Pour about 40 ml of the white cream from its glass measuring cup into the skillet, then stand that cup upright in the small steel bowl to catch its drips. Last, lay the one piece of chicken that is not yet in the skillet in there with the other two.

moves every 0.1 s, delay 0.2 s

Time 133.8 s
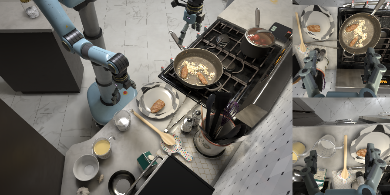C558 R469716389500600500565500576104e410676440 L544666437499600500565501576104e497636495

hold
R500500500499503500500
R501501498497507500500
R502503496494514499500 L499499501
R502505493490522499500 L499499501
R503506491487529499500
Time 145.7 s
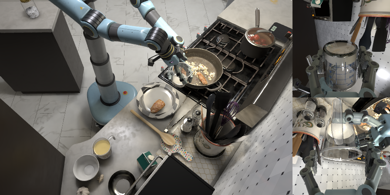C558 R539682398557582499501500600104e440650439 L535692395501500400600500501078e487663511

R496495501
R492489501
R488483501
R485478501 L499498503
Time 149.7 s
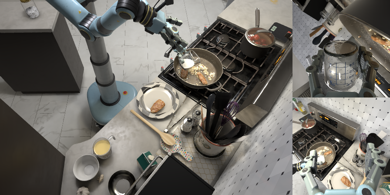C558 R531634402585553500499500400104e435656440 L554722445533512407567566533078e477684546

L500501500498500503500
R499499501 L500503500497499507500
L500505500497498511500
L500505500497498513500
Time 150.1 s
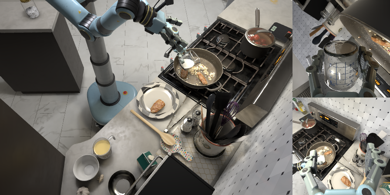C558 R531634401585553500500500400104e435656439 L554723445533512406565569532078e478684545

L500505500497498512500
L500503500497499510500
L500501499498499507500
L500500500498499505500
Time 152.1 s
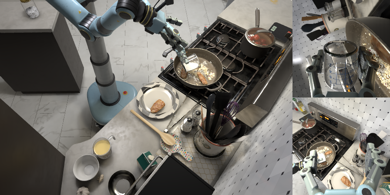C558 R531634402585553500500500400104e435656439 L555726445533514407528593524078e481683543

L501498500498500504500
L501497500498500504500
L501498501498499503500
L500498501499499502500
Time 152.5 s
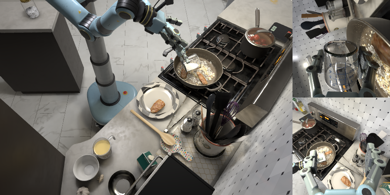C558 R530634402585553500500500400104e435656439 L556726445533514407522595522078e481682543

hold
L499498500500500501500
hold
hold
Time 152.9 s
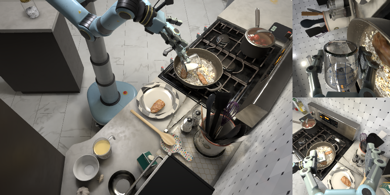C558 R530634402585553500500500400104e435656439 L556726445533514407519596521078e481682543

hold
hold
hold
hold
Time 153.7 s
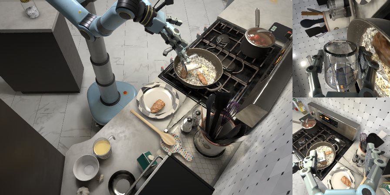C558 R531634402585553500500500400104e435656439 L556726445533514407518596521078e481682543

hold
hold
hold
L499499500500500499500
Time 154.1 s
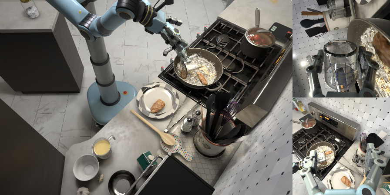C558 R531634402585553500500500400104e435656439 L556726445533514407518596521078e481682543

L499499501501501495500
L498499501503502491500
L496498501505502487500
L495498500506502483500
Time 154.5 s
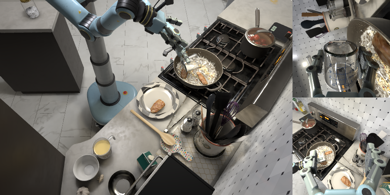C558 R531634402585553500500500400104e435656439 L556726445533514407522595522078e481682543

L495497500506503481500
L496496501506503481500
L497494502506503481500
L497493502506503481500
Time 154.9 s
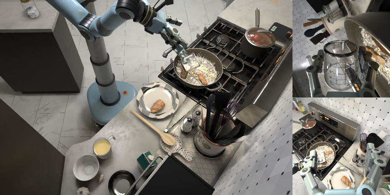C558 R530634402585553500500500400104e435656439 L554725445533514407545585528078e479683544

L498491501504503484500
L499492501503502488500
hold
hold
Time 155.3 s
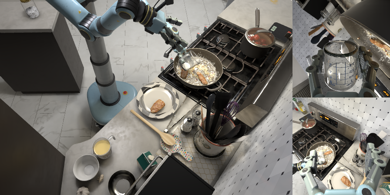C558 R531634402585553500500500400104e435656439 L554723445533513406563571532078e478684545

L499499500500500499500
hold
hold
hold
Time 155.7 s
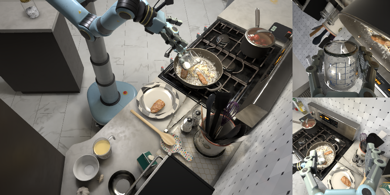C558 R531634402585553500500500400104e435656439 L554722445533512406568566532078e478684546

L500494501500500497500
L500488501501501492500
L501479500502502487500
L500471498503503484500
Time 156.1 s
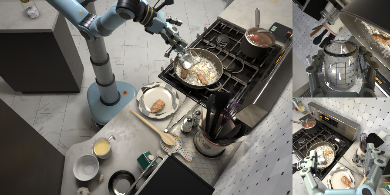C558 R531634402585553500500500400104e435656439 L554721445534511406569564533078e477684546

L499463493503504483500
L496458487502505484500
L492454480500507489500
L489452475500508493500
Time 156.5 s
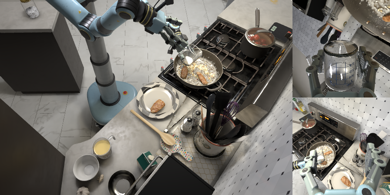C558 R531634402585553500500500400104e435656439 L554709444531508405583546532078e476685547

L488452472500509494500
L487452471500509493500
L487453472500509492500
L487452472499508490500
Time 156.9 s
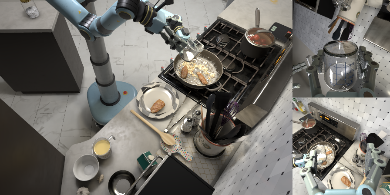C558 R530634401585553500500500400104e435656439 L549691434521506402591535522078e476684543

L488452473499508488500
L488453473499508487500
L488453472498509485500
L488456472498508485500
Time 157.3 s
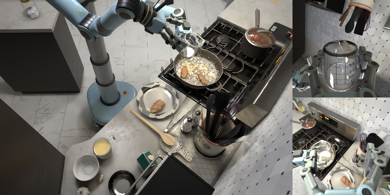C558 R531634402585553500500500400104e435656440 L544672422511504401597521511078e479680533

L490465472498506488500
L493475472499504492500
L496485472499502496500
L499490473500501498500
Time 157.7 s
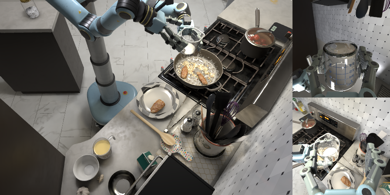C558 R531634401585553500500500400104e435656440 L540656410501500400600503501078e482674522

L499496478
L500497485
L499499494
L499498499
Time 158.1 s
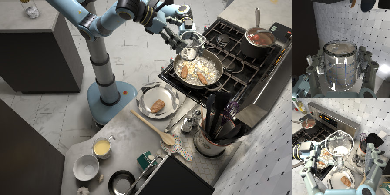C558 R531634401585553500500500400104e435656440 L539653400499500400600500499078e485667514

hold
hold
hold
R504503500
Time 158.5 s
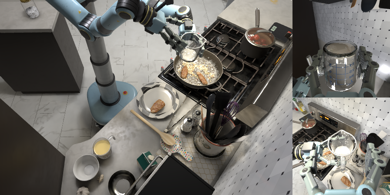C558 R530634402585553500500500400104e435656439 L539652399499500400600500499078e485666513

R509507500
R516511500
R520514499
R521514499
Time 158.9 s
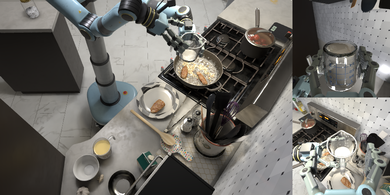C558 R533636401585553500500500400104e436656440 L539653399499500400600500499078e485666513

R518512500
R514509501
R511506501
R506503501
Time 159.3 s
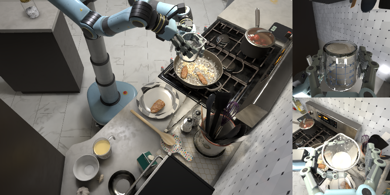C558 R541642401585553500500500400104e438653440 L539653399499500400600500499078e485666513

hold
hold
R499499500500501500460
R499500500500501500460
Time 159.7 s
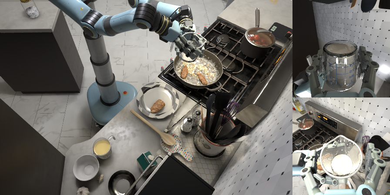C558 R544643401585553500500500400104e439652441 L539653399499500400600500499078e485666513

R499500501500500500460
R499500501500500500460
R499499500500500500490
R499499500500500500490
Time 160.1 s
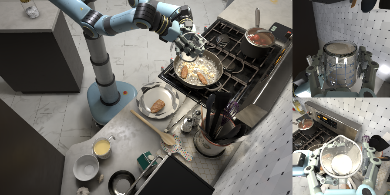C558 R544643401585553499499500400088e439653441 L539653399499500400600500499078e485666513

R499499501500500500490
hold
hold
hold
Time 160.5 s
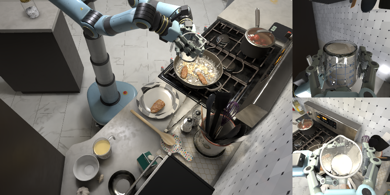C558 R544643401585553499499500400088e439653441 L539653399499501400600500499078e485666512

hold
hold
hold
hold
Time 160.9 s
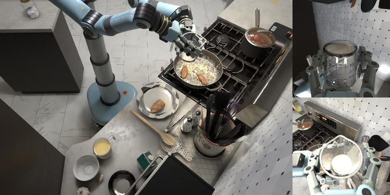C558 R544643401585553499499500400088e439653441 L539653399500501400600500500078e485666513

hold
hold
hold
hold
